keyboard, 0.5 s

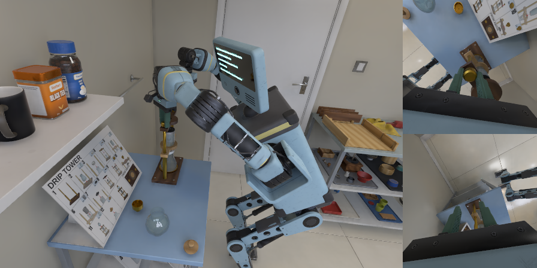R -60 403 1176, 0 100 1, 95 0 -30, 41. L -127 431 861, -1 100 1, -62 -1 78, 29. Base. Camera 754, 4 48 88, 100 -7 0

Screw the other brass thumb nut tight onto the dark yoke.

L> e58 j1 x8
